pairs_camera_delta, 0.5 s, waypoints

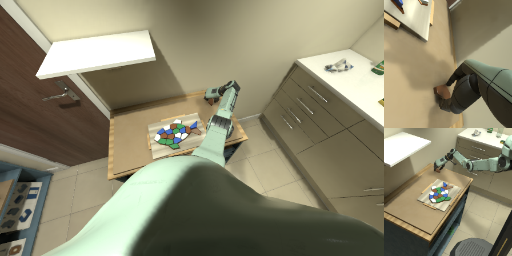R 151 -219 1013, 12 15 98, -95 -26 16, 27, tips 19 24 149, 20 87 150, 8 52 90, -13 48 80. Base. Camera 787, 0 -53 -85

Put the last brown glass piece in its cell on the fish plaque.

position x=+0 y=+2 z=+2 rotation rx=+0.1 ry=+0.1 rz=+0.0 grip=-8 thumb thumb_x=+0 thumb_y=+6 thumb_z=+0 index index_x=+0 index_y=-7 index_z=+0 middle middle_x=+0 middle_y=-1 middle_z=-1 ring ring_x=+0 ring_y=+0 ring_z=-1 | base forward=+0 left=+0 turn_left=+0.0
